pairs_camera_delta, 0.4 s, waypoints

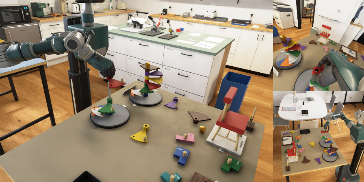R -134 -78 924, 12 62 78, 94 19 -29, 11, tips 16 28 124, 16 62 125, 7 45 63, -10 43 56, -22 42 51. Base. Camera 623, 4 -88 -48

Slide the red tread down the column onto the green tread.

position x=-2 y=+54 z=+29 rotation rx=-0.1 ry=-0.6 rz=-0.5 grip=-11 thumb thumb_x=+3 thumb_y=+37 thumb_z=-16 index index_x=+7 index_y=-37 index_z=-20 middle middle_x=+0 middle_y=+0 middle_z=+0 ring ring_x=+0 ring_y=-1 ring_z=+0 little little_x=+0 little_y=+0 little_z=+0 | base forward=+0 left=+0 turn_left=+0.0
